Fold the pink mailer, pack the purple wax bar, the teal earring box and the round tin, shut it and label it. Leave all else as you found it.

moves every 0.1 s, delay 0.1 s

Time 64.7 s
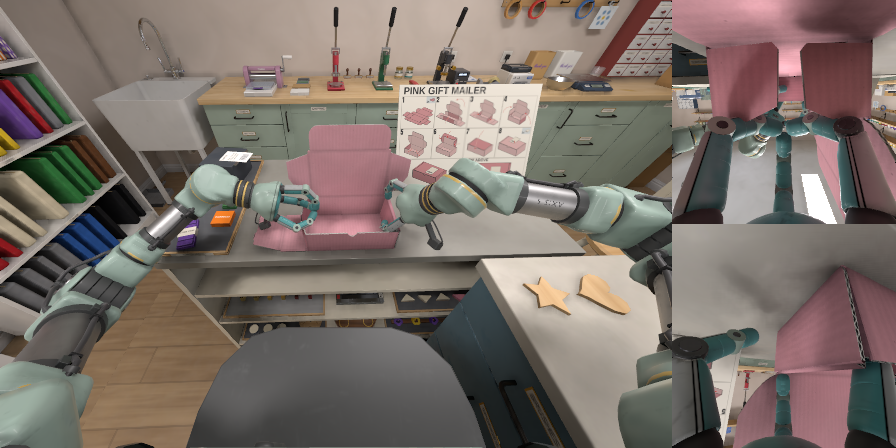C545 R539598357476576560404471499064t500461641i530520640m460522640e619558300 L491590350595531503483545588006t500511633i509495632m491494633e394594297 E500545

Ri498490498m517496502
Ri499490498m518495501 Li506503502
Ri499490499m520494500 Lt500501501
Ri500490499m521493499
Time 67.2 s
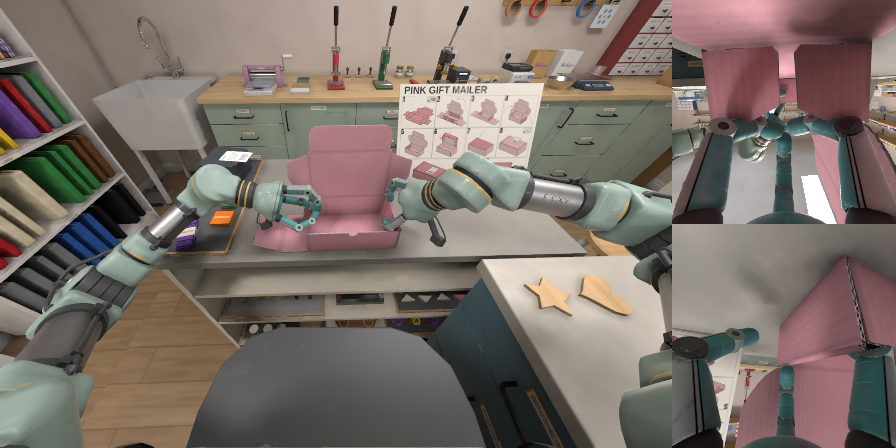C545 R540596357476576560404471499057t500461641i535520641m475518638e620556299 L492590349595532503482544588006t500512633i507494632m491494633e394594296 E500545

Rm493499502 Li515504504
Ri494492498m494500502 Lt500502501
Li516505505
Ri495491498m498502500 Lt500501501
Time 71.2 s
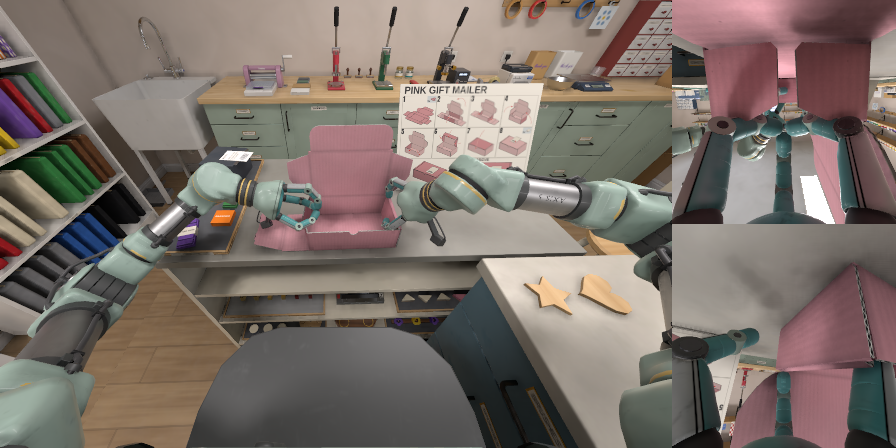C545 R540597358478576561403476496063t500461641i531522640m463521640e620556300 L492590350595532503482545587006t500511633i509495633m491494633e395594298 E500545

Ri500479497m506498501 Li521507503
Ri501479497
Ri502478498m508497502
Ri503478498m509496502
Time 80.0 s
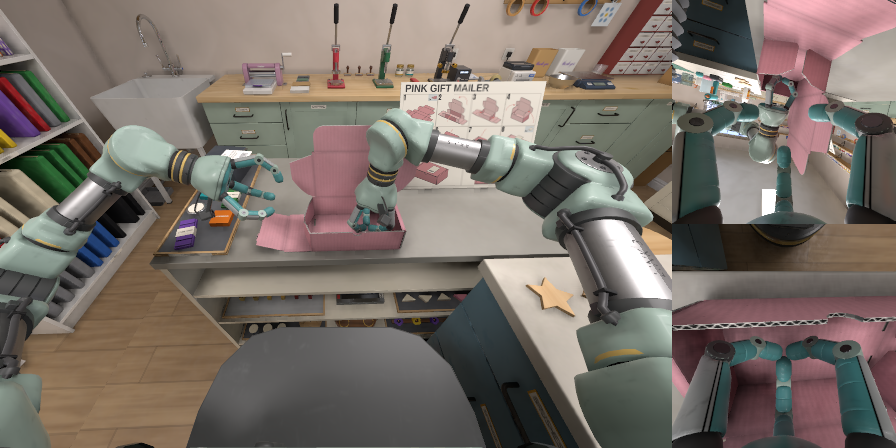C546 R521605348490600500412491547006t500489632i510506633m490505632e591551317 L466576345587549509456566562062t500539641i534480641m466481641e378575288 E500545

R506516499 L483517504454467528500t500498499
R505513499 L488523502470477527500
R504512500t500498503 L493529501485488527500
Rt500498502i499499500m500499501 L497536501495496526500
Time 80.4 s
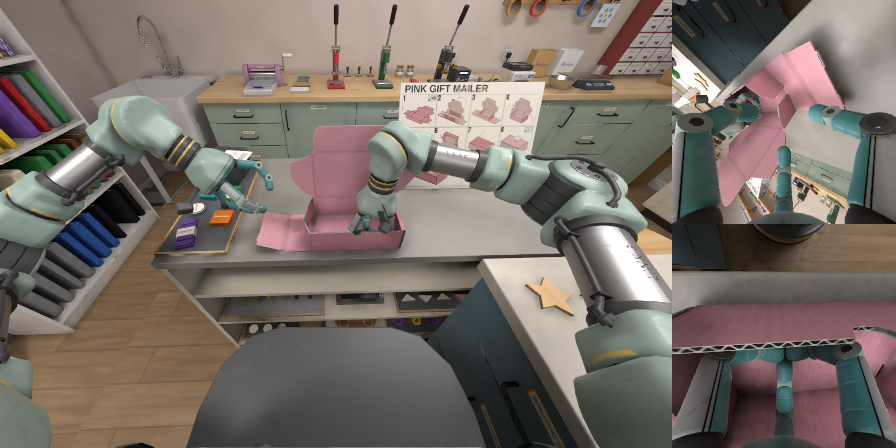C545 R522609348490599501412490547005t500491630i509506631m491506631e592554317 L459582347564577503423564504062t500539641i534480641m466481641e380563295 E500545

Rt500500501i497497498m503497499 L500534501498499522500
Rt500502500i494496497m505496497 L501523501500500515500
Rt500502500i494496496m505495497 L501511500
hold
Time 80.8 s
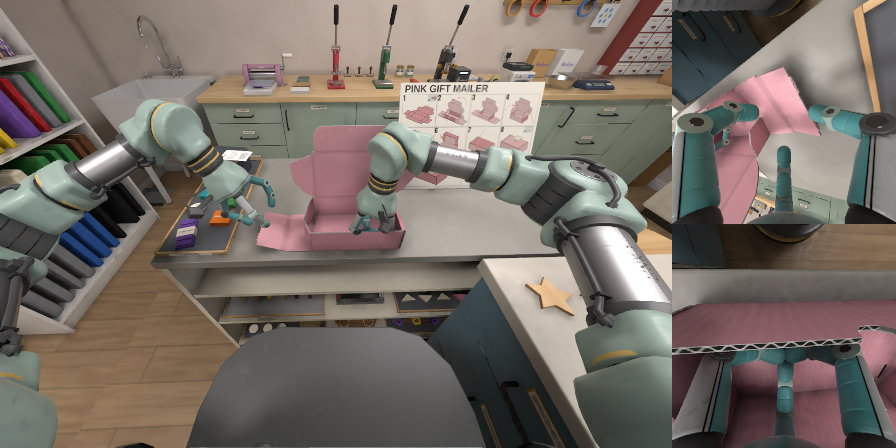C545 R522609348490599501412490547000t500493628i507504629m494505629e591554317 L457594347543590501410543498062t500539641i534480641m466481641e384560299 E500545

Ri495497498
Ri496497498m503497499
hold
hold
Rt500500502i496497499 L502499500
L502499501
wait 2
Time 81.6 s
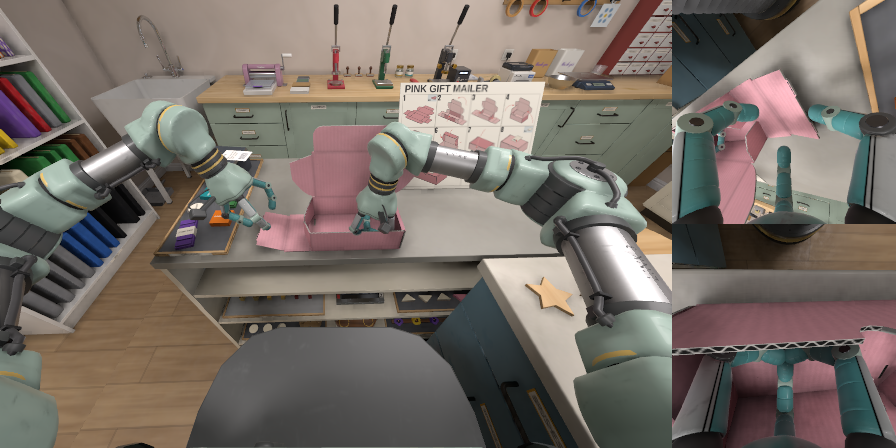C545 R522609348490599501412491547000t500493628i507504629m494505628e591554317 L457595347541591501409541498062t500539641i534480641m466481641e385559300 E500545

L502499500
hold
Ri497498499m502497500
L501498499t500499499i497502496m503502496
L503492497500500499500t500492495i490506492m510506492
L506485495500500497500t500489492i490506492m510506492
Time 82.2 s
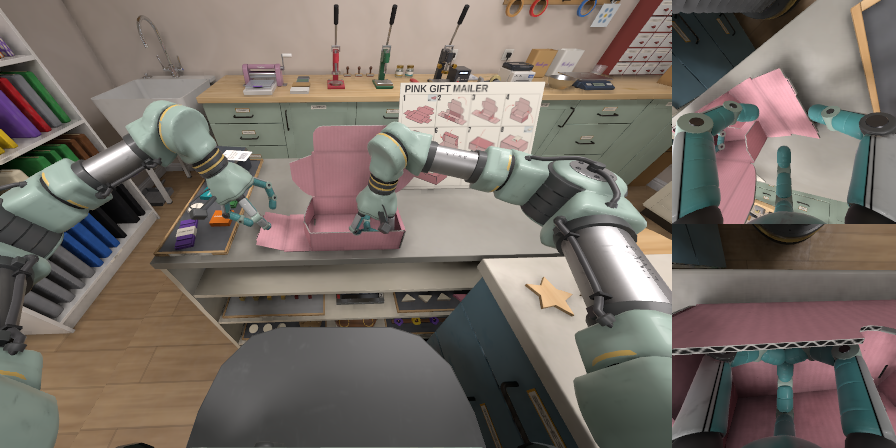C545 R522609348490599501412491547000t500493628i507504629m494505628e591554317 L458595348541591501409541498061t500538640i533481640m467481640e385559300 E500545

L510481493500500496500i491505495m509505495
L513482493500500496500t500495496i492505498m508504498
L516485492500500496500t500497499i489506500m511506500
L518489493500500496500t500497500i490506500m510506500
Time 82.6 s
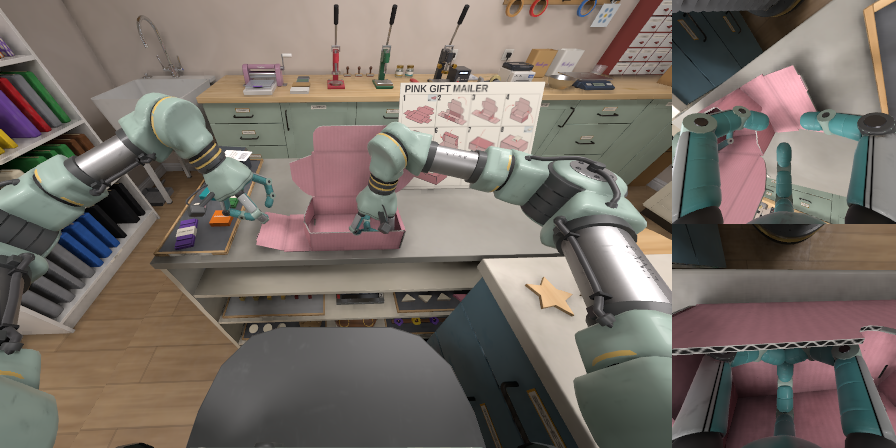C545 R522609348490599501412491547000t500493628i507504629m494505628e591554317 L460590346544590501410544498036t500527633i522487633m478487632e385558300 E500545

L523494493500500496500t500495500i490506500m510506500
L529498494t500489500i495503500m505503500
L532501496500500497500t500488500i497502500m504502500
L530504497500500497500t500489500
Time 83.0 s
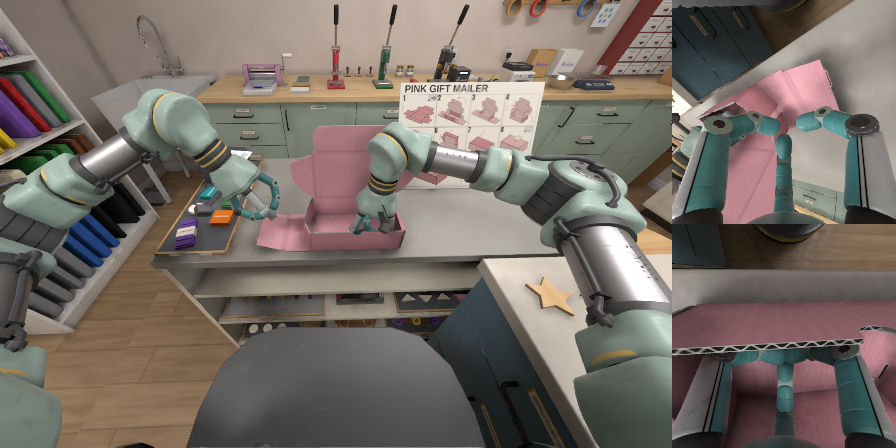C545 R522609348490599501412491547000t500493628i507504629m494505628e591554317 L467587344548588502412548498015t500522633i511494633m489494633e387559302 E500545

L522512499t500500498i494503497m505503497
L513521499t500499500i499500500m500501500
L506528499t500498500m499500500
L504529499i502499501
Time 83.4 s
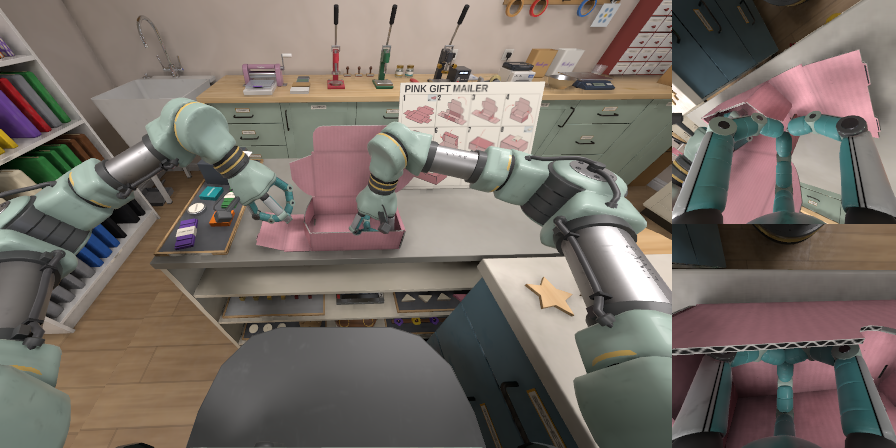C545 R522609348490599501412491547000t500493628i507504629m494505628e591554317 L474591343550587502413550498005t500514632i508496632m492496632e391563304 E500545

L511522500498500500500t500498500
L521512501496500500500
L534504502495500500500
L542500502494500500500
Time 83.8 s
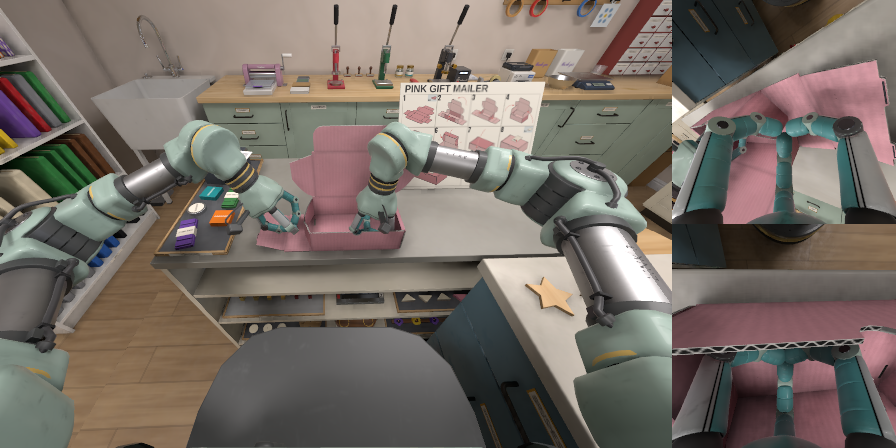C545 R522609348490599501412491547000t500493628i507504629m494505628e592554317 L477599343550586500414550497006t500511632i509495633m490495632e392567305 E500545

L544499501492500500500
L541499500491500500500
L534500498491500500500
L526500496494500500500i502498501
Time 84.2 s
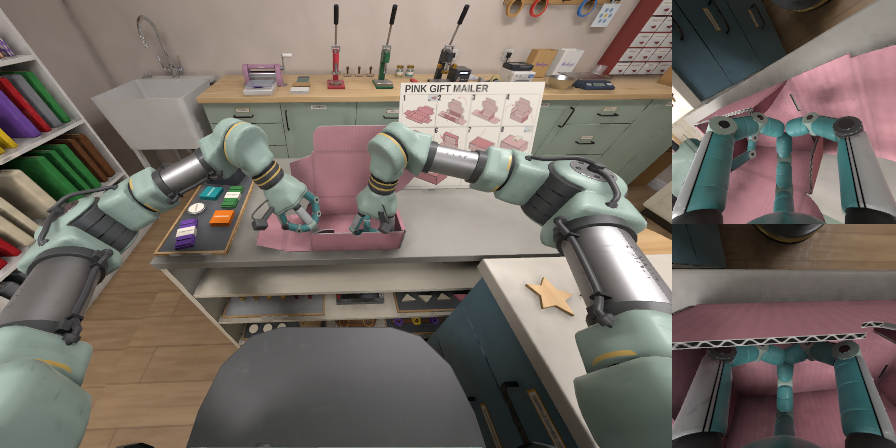C545 R522609348490599501412491547000t500493628i507504629m494505628e591554317 L490599343550586493414550493005t500511632i508496632m490495632e403568312 E500545

L517499496496500500500
L511498497497500500500i502498501
L499493502501500500500
L488486507506500500500
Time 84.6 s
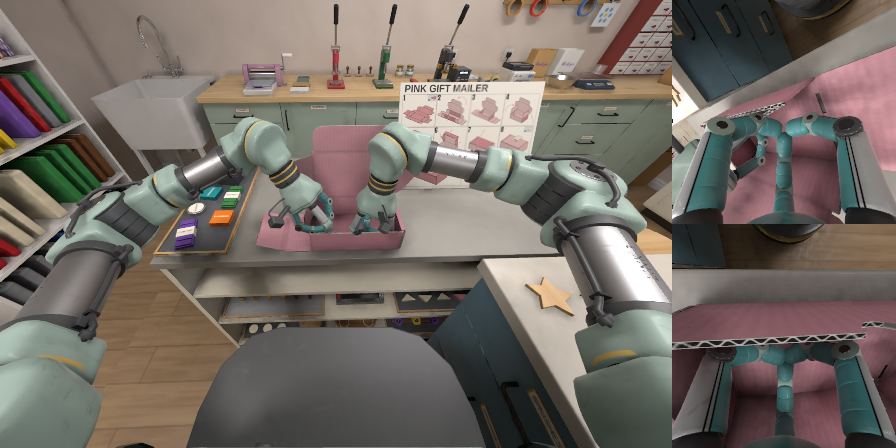C545 R522609348490599501412491547000t500493628i507504629m494505629e591554317 L497599342550586487414549490006t500511632i509494632m490495632e409568315 E500545

L480473509512500500500i501500501
L476463509516500501500i501501501
L467467512519500507500i500501500
L458479516521499514500
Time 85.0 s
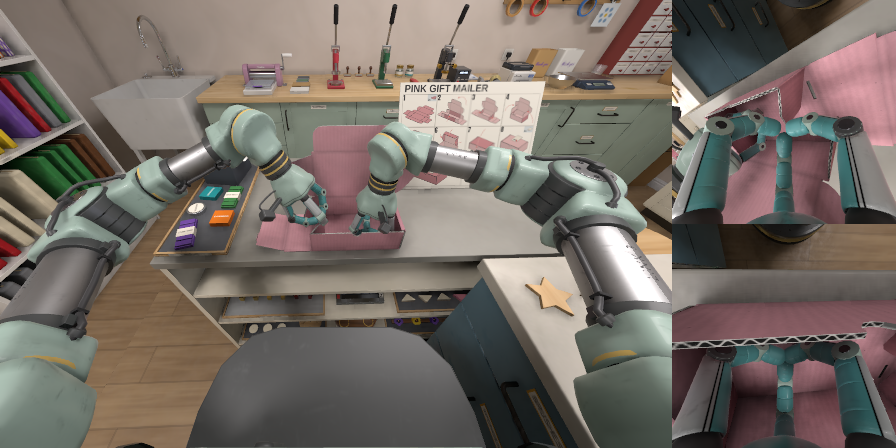C545 R522609348490599501412491547000t500493628i507504629m494505628e591554317 L492592345550586496414550495007t500511632i510493633m490495632e405564314 E500545

L453491519522498520500
L455498519521497522500
L468508515518497517500
L482519511514498510500
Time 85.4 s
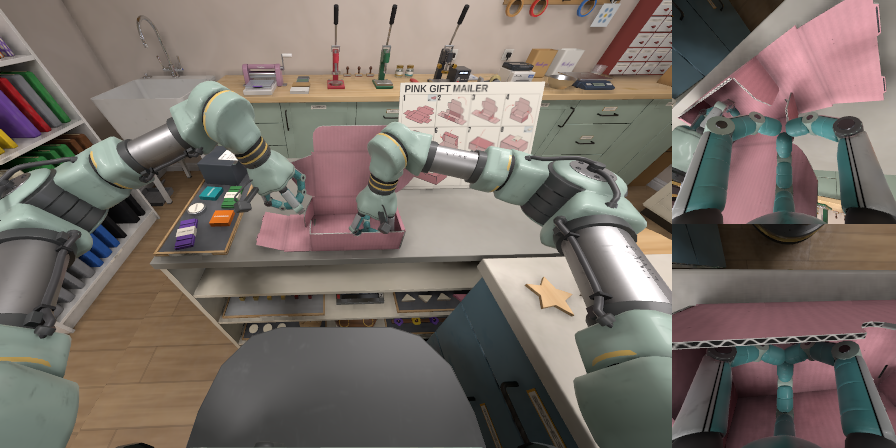C545 R522609348490599501412491547000t500493628i507504629m494505629e591554317 L477587351534592518406534504006t500511632i510494633m490495632e398553310 E500545

L495528507510499505500
L503531506508500502500
L514524504508500501500
L525514503509500500500
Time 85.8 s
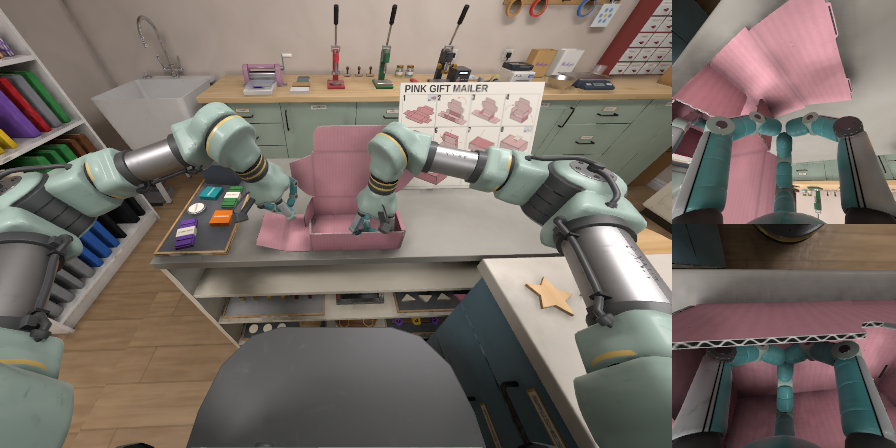C545 R522609348490599501412491547000t500493628i507504629m494505629e591554317 L473595355525592531403525506006t500511632i510494633m490495632e395555308 E500545

L537505502509500500500
L545500502510500500500
L546499504510500500500
L542499506511500500500i499500500
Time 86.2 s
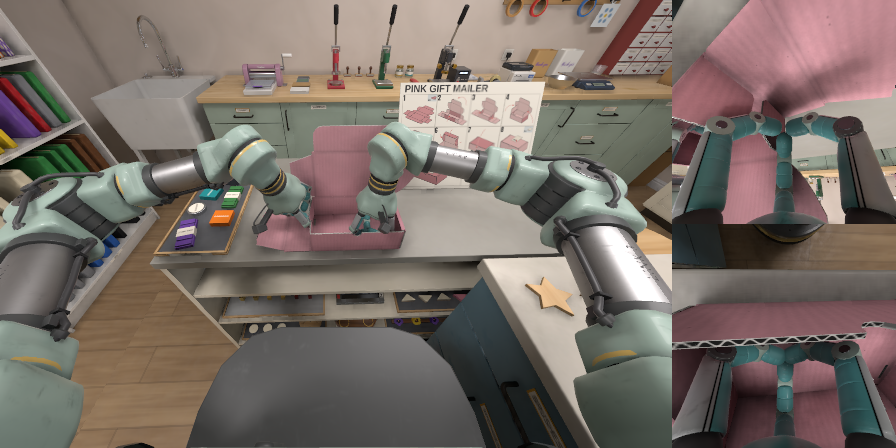C545 R522609348490599501412491547000t500493628i507504629m494505629e591554317 L482598356525588540403524509006t500511632i510494633m490495632e402559312 E500545

L533500507508500500500
L525500508m500499501
L516500507502500501500
L510499505m500499501
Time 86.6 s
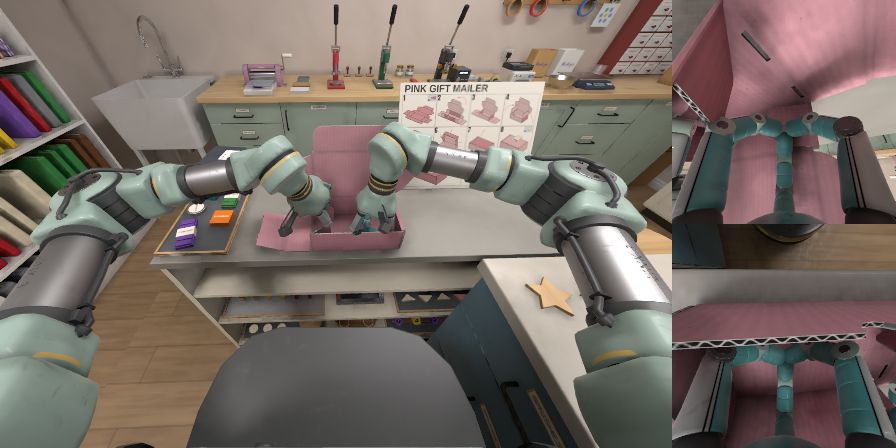C545 R522609348490599501412491547000t500493628i507504629m494505629e591554317 L494598358525584548403523511006t500511632i509494633m491495632e411559317 E500545

L499494498499500500500m500499501
L488487490496500500500
L478473484490500500500
L472460480483500499500t500503500i503499500m496498500
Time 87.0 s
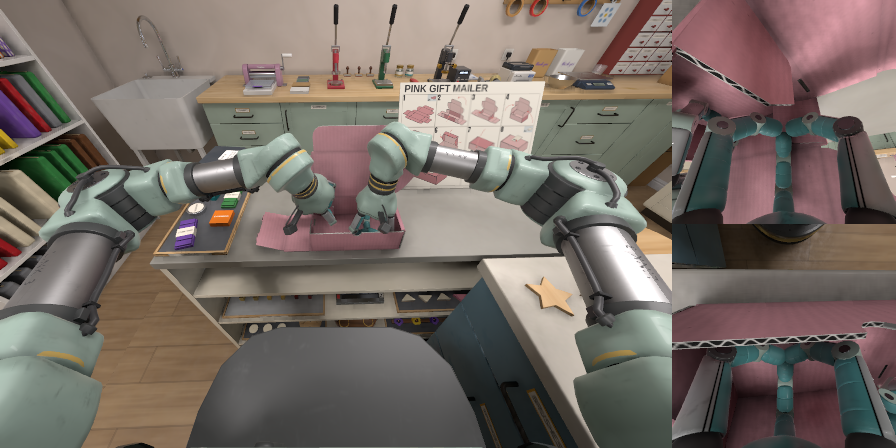C545 R522609348490599501412491547000t500493628i507504629m494505629e591554317 L494597358525584548403523511006t500511632i509494633m491494633e412558317 E500545

L459458479477501493500t500512501i510494500m489494500
L447463480472503486500t500519501i517490500m483491500
L436473483470504480500t500520504i522487508m478488508
L434482487471504477500t500517508
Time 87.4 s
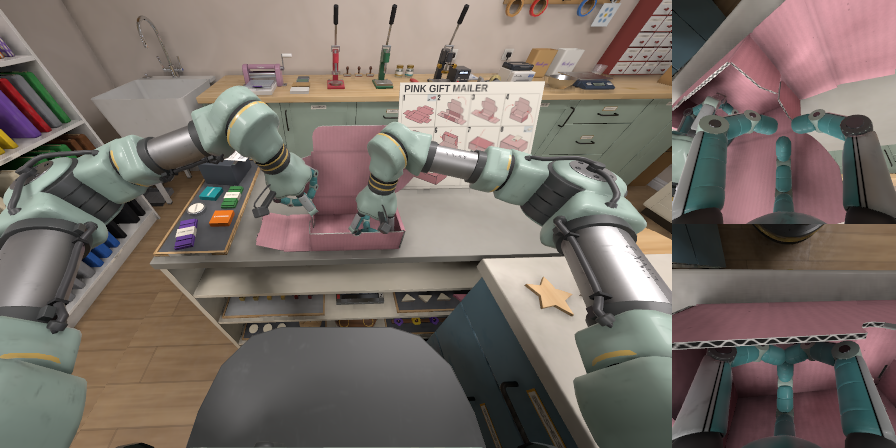C545 R522609348490599501412490547000t500493628i507504629m494505629e591554317 L483585352530591528405530506025t500521633i517490633m482489633e402552313 E500545

L443495491478503484500
L456509494487502495500t500505504
L470528497495501504500t500504502
L479542499498500508500t500501500
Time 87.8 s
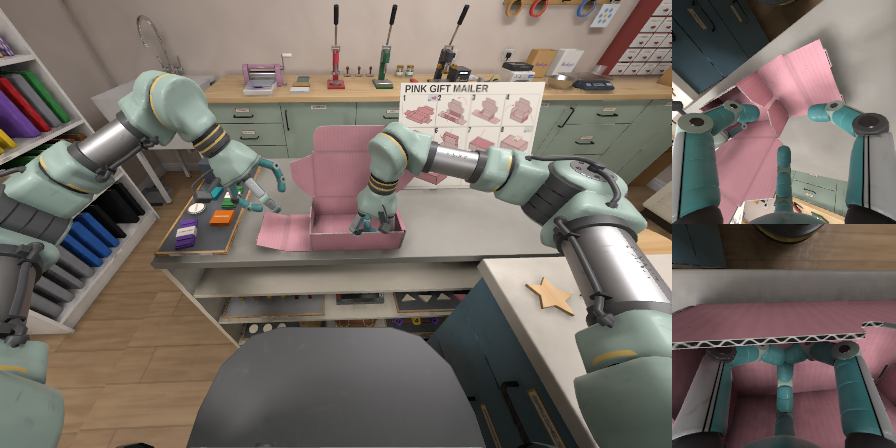C545 R522609348490599501412491547000t500493628i507504629m494505629e592554317 L464582347548588503412548499061t500538641i533480641m466481641e388556302 E500545

L488538500t500500499
L494523500500500504500t500498498
Lt500500499
Lt500501500
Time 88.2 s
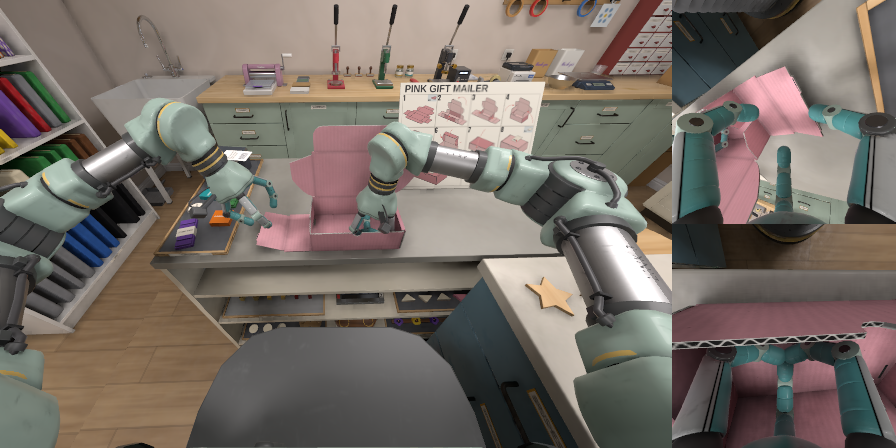C545 R522609348490599501412491547000t500493628i507504629m494505629e592554317 L458594347542591501409542498062t500539641i534480641m466480641e385560300 E500545

Lt500501501
hold
L502505500
L503516500
L505524500
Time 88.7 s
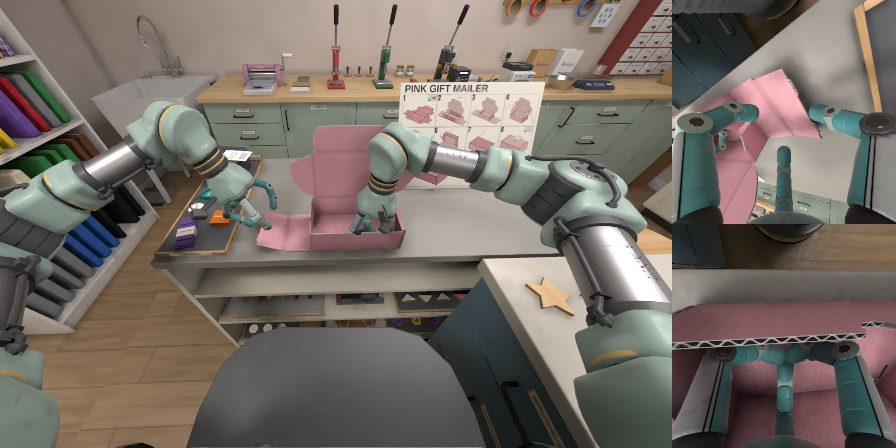C545 R522609348490599501412491547000t500493628i507504629m494505629e591554317 L458595347541591501409541498062t500539641i534480641m466480641e385560300 E500545

L507524499
L508518500
L509510500
L509504500
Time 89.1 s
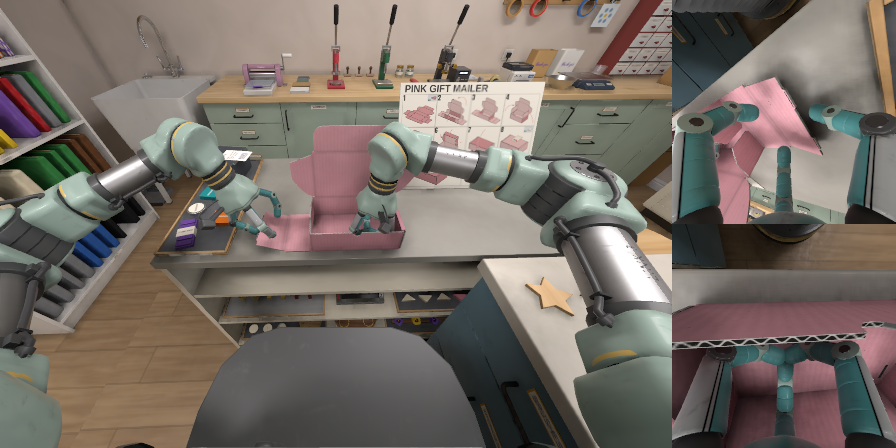C545 R522609348490599501412491547000t500493628i507504629m494505629e591554317 L459602347541591501409541498062t500539641i534480641m466480641e386564300 E500545

L510502500
L510499500
L509495500
L509490500
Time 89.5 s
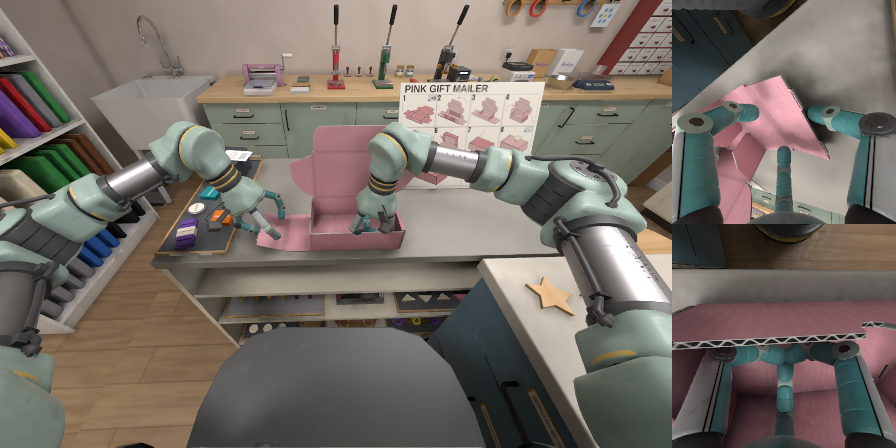C545 R522609349490599501412491547000t500493628i507504629m494505629e591554317 L462603348541591501409541498061t500538640i534480641m466480641e387565301 E500545

L509485500
L509481500
L511480500
L512478500
